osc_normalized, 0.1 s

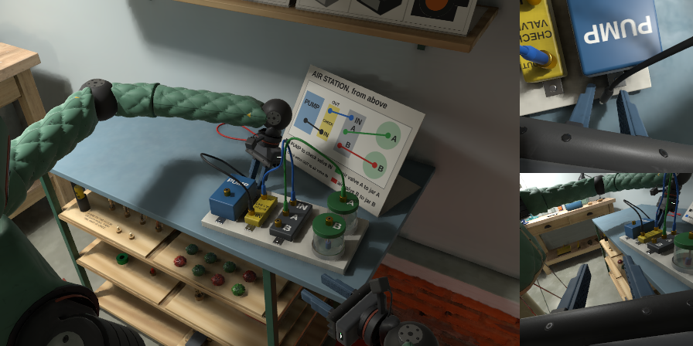R 471 -375 177, 13 98 -12, 99 -13 0, 45. L 775 52 43, -39 8 -92, 20 98 0, 31. Base. Camera -58 -732 941, 59 54 -60, 65 -76 -5

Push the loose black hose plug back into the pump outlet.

[0.000, 0.000, 0.000, 0.000, 0.000, 0.000, 0.18, -0.003, 0.002, 0.000, 0.000, 0.000, 0.000, 1.00, 0.000, 0.000, 0.000]
